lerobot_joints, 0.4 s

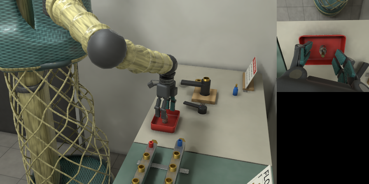R joints 84 75 64 126 68 65 -81, 503 -372 66, 0 0 -100, 67 75 0, 72. Torso joints 846. Base. Camera 203 -1614 842, 12 87 -47, 99 -14 0
{"j1.pos": 83.8, "j2.pos": 74.5, "j3.pos": 63.7, "j4.pos": 126.3, "j5.pos": 67.9, "j6.pos": 65.5, "j7.pos": -81.2, "grip.pos": 64, "t1.pos": 845.7, "forward.pos": 0.0, "left.pos": 0.0, "turn_left.pos": 0.0}

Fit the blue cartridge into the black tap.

{"j1.pos": 89.4, "j2.pos": 72.8, "j3.pos": 66.6, "j4.pos": 126.4, "j5.pos": 75.0, "j6.pos": 70.8, "j7.pos": -79.0, "grip.pos": 64, "t1.pos": 844.1, "forward.pos": 0.1, "left.pos": 0.0, "turn_left.pos": 0.0}
